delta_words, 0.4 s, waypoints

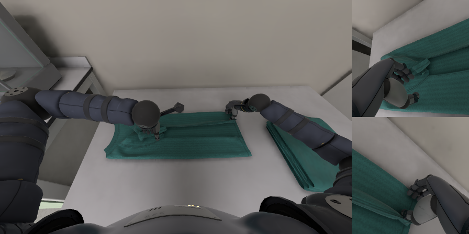R 312 529 431, 1 100 -4, -5 4 100, 35, tips 15 23 125, 21 73 125, 4 73 125, -12 72 122, -28 73 109. L -88 449 260, 8 98 -19, 38 -21 -90, 33, tips 15 -23 124, 21 -70 125, 4 -71 125, -13 -71 122, -27 -73 109. Base. Head -3 52. Camera 549, 0 78 62, 100 0 0

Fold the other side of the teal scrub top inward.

R down 1 near 6 tipaway 0 open 61t500471499i500541494m501541495r500526499l500524497 L right 0 close 1t500500500i500500500m500499500r500501500l500501500 B500500500 E499500
